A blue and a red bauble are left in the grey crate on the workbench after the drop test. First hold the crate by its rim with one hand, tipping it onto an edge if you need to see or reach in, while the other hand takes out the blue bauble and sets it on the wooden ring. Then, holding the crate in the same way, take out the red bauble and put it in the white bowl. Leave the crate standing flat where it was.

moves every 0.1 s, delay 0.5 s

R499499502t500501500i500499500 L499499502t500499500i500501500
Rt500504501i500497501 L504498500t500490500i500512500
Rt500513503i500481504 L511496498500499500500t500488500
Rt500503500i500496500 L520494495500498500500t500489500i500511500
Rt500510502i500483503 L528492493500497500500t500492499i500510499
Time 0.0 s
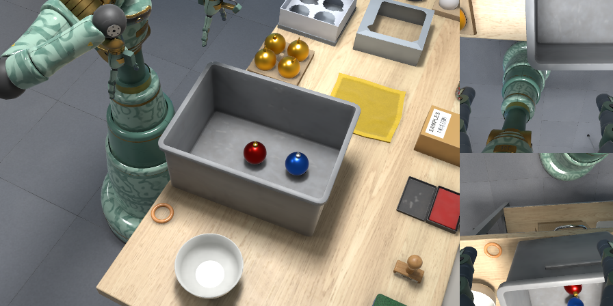C553 R440721463500600500545500589083t500451596i500549597e383700446 L490711495500600500455500411083t500550596i500451597e502679557

Rt500525499i500463494 L531491491499497500500t500494500i500511500
Rt500505500i500492500 L532490491499497500500t500495500i500511500
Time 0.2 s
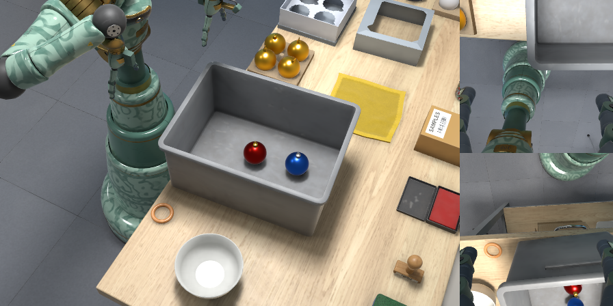C553 R440721463500600500545500589083t500451597i500548597e383700446 L490711495500600500455500411083t500549596i500452597e502679557

Rt500514498i500479495 L526491493t500495500i500512500
Rt500481497i500528498 L519493496500498499500t500494500i500505500
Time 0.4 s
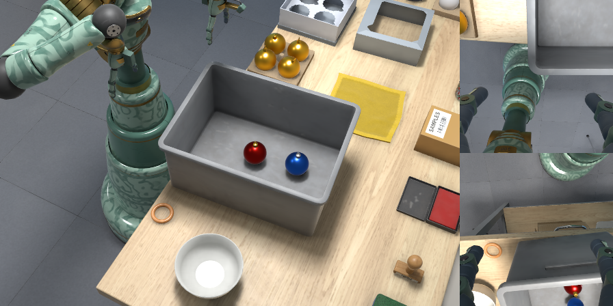C553 R440720463500600500545500589072t500458598i500541599e383700446 L494710494500600500456500410068t500540597i500461597e502679556

Ri500525498 L511496499t500493500i500505500
Lt500492500i500504500
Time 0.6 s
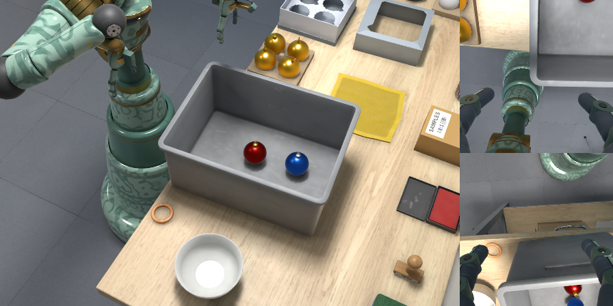C553 R440721463500600500545500589064t500461599i500535600e383700446 L500709492500600500458500409058t500535596i500466597e501679555

Lt500492500
Lt500495499i500510498
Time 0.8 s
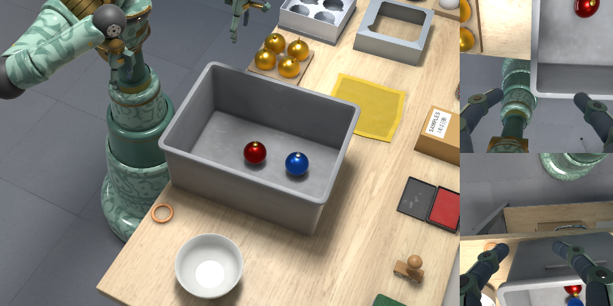C553 R440721463500600500545500589036t500472599i500519599e383700446 L507707490499600500460500408049t500532597i500473597e500679552

Lt500483495i500526489
Lt500499500i500499500
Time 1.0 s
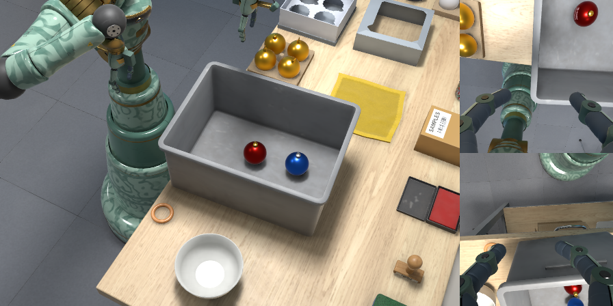C553 R440721463500600500545500589048t500467598i500525599e383700446 L510706489500600500461500408041t500529596i500477597e498679549

Li500493502
hold
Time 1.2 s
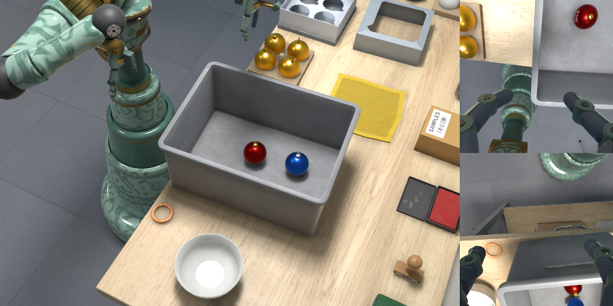C553 R440720463500600500545500589075t500456596i500542598e383700446 L511706489500600500461500408034t500524597i500479597e498679549

hold
hold
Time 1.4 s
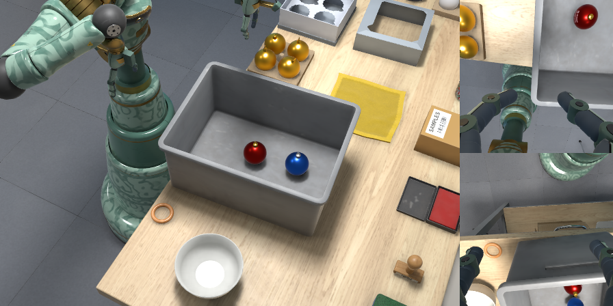C553 R440720463500600500545500589078t500455596i500544597e383700446 L511706489500600500461500408026t500520596i500484596e498679549

hold
hold
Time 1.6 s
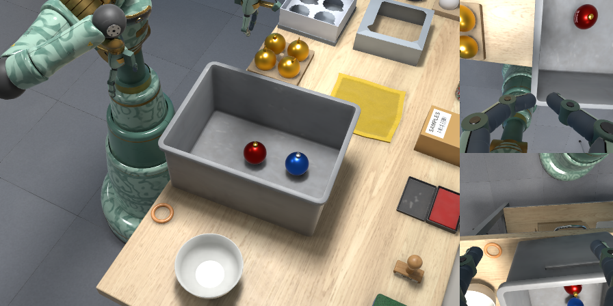C553 R440721463500600500545500589078t500455596i500544597e383700446 L511706489500600500461500408012t500514595i500492594e498679549

hold
hold
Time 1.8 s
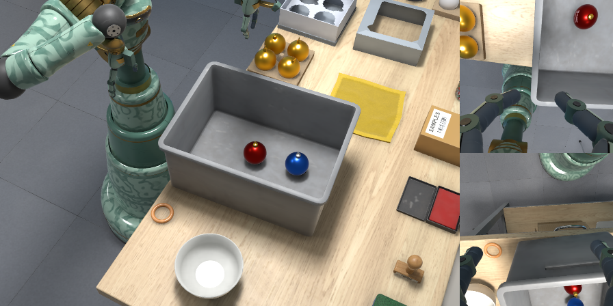C553 R440721463500600500545500589078t500455596i500544597e383700446 L511706489500600500461500408026t500519596i500483597e498679549

R506501500499501499500
R515503498499502498500
R528505496498503496500
R539507494497504494500
R545508493496504493500
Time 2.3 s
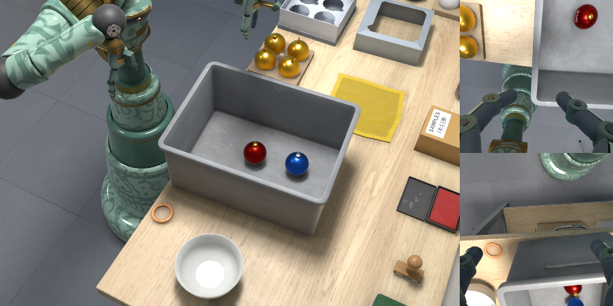C553 R440721463500600500545500589078t500455596i500544597e383700446 L511706489500600500461500408028t500520596i500481597e498679549

R548509493496505493500
R550509492496505493500e538482498
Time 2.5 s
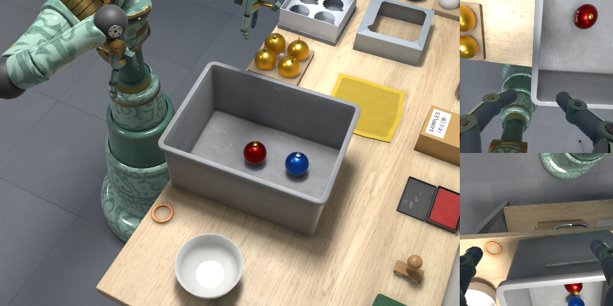C553 R441721462501600500546500589078t500455596i500544597e384699446 L511706489500600500461500408028t500520596i500481597e498679549

R550509492496505492500
R550507492496505492500 L499499502
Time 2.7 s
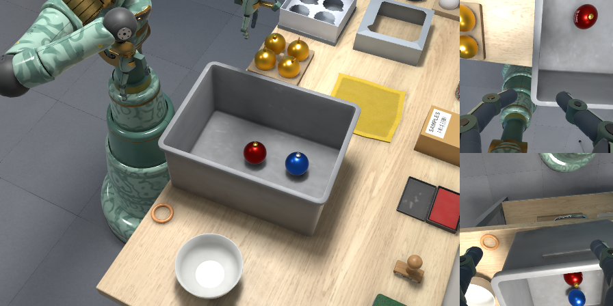C553 R448722461504600498548500588078t500455596i500544597e387697445 L511706489500600500461500408028t500520596i500481597e498679549

R550506493496505493500
R550504493496505492500
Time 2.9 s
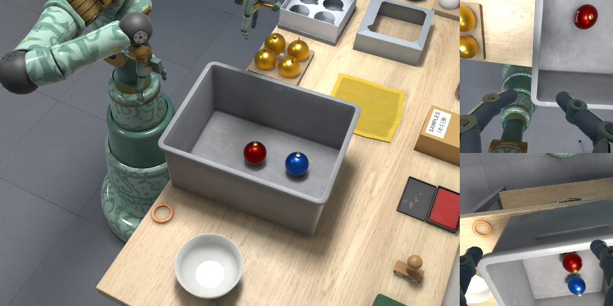C553 R459724459509599495551500586078t500455596i500544597e393693444 L511706489500600500461500408028t500520596i500481597e498679549

R550503494496505492500e540495508
R550502494496506492500e542495511
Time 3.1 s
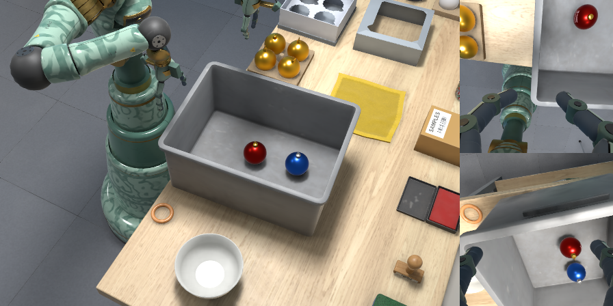C553 R470727457514599492554499584078t500455596i500544597e401690443 L511706489500600500461500408028t500520596i500481597e498679549

R551501495496506492500e543498514
R551502496496505492500e543502516
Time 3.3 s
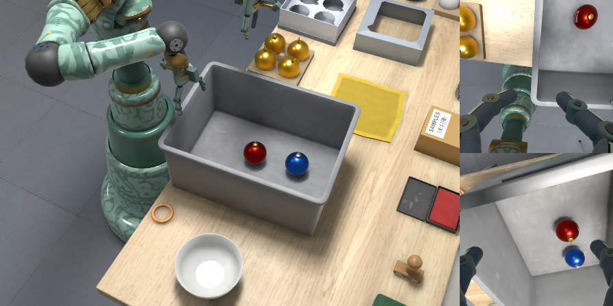C553 R481728455519598489558498582078t500455596i500544597e409687444 L511706488500600500461500408028t500520596i500481597e497679549

R551504497496505493500
R549505498496505493500
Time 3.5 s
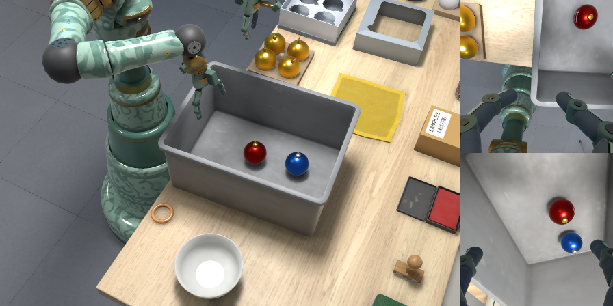C553 R492729453524596485560497580078t500455596i500544597e418686445 L511706488500600500461500408028t500520596i500481597e497679549

R546507499496505493500
R537507500497504494500
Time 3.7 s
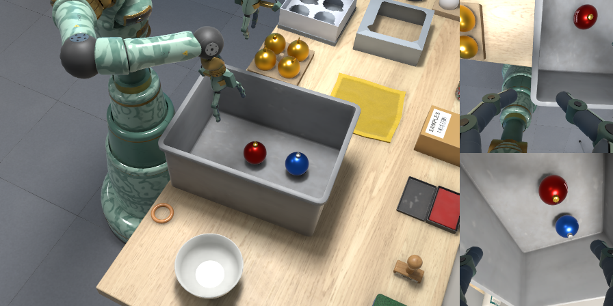C553 R503730452528594481564496577078t500455596i500544597e426685447 L511705488500600500461500408028t500520596i500481597e497679549

R526506501498503495500
R515503501
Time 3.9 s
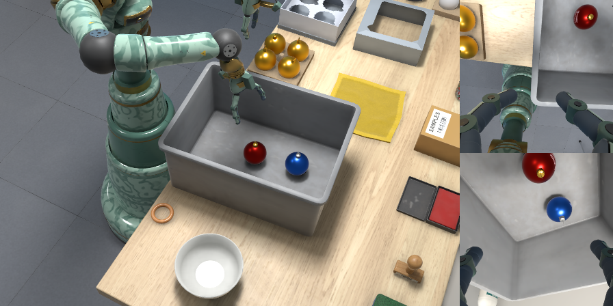C553 R514731450533592478566495575078t500455596i500544597e435685450 L511705488500600500461500408028t500520596i500481597e497679549

hold
R499500502499500500500
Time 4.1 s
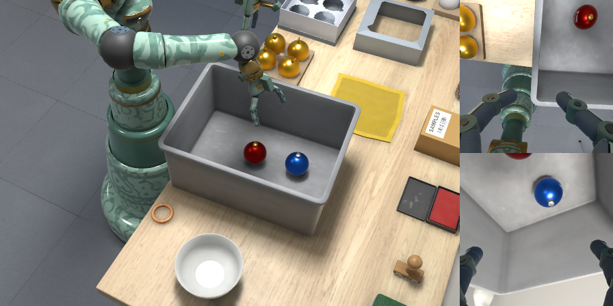C553 R525732450536590474569493572078t500455596i500544597e444687455 L511706488500600500461500408028t500520596i500481597e497679549

hold
hold
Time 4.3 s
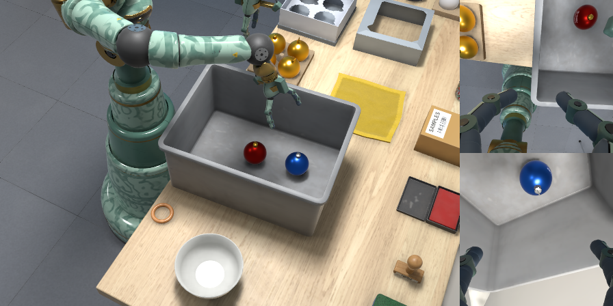C553 R533734450539588471571492570078t500455596i500544597e451690459 L511706489500600500461500408028t500520596i500481597e497679549

hold
hold
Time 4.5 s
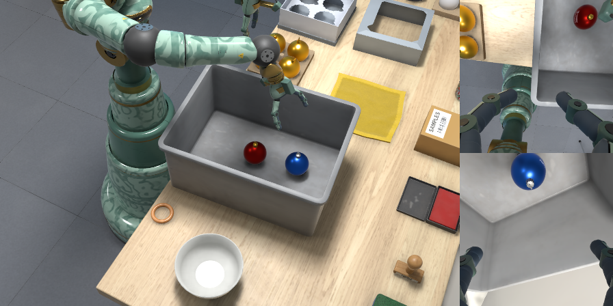C553 R535735449540587470571491570078t500455596i500544597e454691462 L511706489500600500461500408028t500520596i500481597e497679549

R498498502 L498499503
R498497503
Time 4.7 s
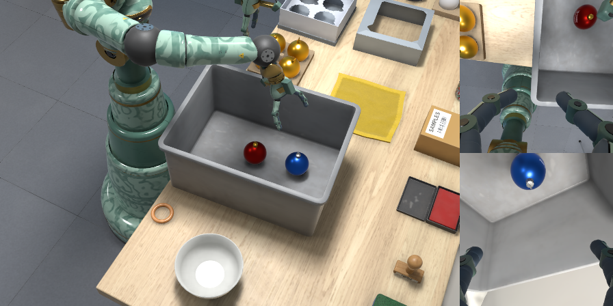C553 R535735450540587470571492570078t500455596i500544597e455691462 L511706489500600500461500408028t500520596i500481597e497679549

hold
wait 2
R499501501 L499501503
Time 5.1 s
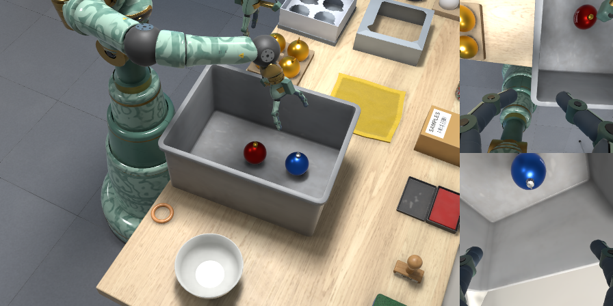C553 R535735450540587470571492570078t500455596i500544597e454691462 L511706489500600500461500408028t500520596i500481597e497679549

R499507501e502518499 L499507503e500510498
R499514502e502533496 L499515502e501519497
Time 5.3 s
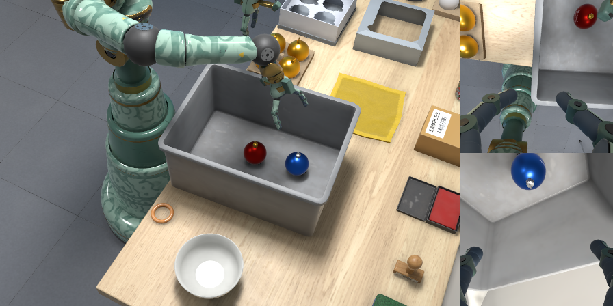C553 R535734450540587470571492570078t500455596i500544597e454691462 L511705489500600500461500408028t500520596i500481597e498678549

R498521501e502542496 L499521501e502525497
R499525501e502543497 L499525501e504527498
R499527502e503541498 L499527502e505528499
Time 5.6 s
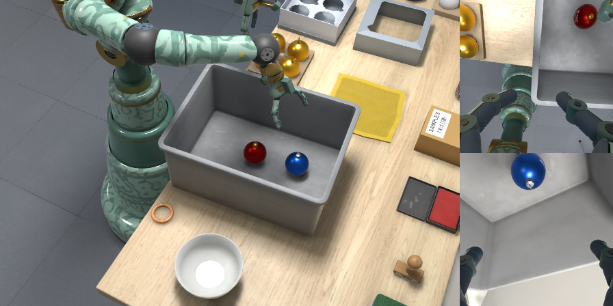C553 R535734450540587470571492570078t500455596i500544597e454691462 L511705489500600500461500408028t500520596i500481597e498678549

R499523502e503534499 L499523503500500501500e503525499
R499520501e503532500 L499521502e502524498
